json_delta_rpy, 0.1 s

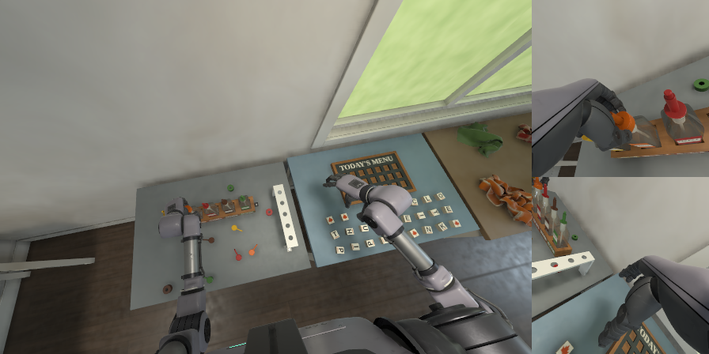R 350 -330 1091, 0 0 -100, 91 42 0, 96, tips 15 -12 123, 26 105 124, 5 106 125, -16 106 122, -40 102 103. L 449 317 950, 0 1 -100, -95 -32 0, 29, tips 15 -24 124, 22 -69 125, 5 -68 125, -12 -41 57, -27 -39 52. Base. Camera 215 -11 1789, 35 -7 -93, -20 -98 0

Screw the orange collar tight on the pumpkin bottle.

{"left": {"rotation": {"roll": 0.0, "pitch": 0.0, "yaw": -11.2}, "grip": 0.15}}
